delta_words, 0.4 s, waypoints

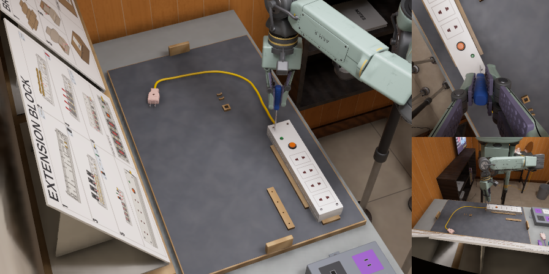R 143 972 941, -2 98 -19, -100 0 10, 14. Base. Camera 1124, -2 76 65, 100 2 0

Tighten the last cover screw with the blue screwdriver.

R down 3 near 2 cw 56 close 8 B500500500
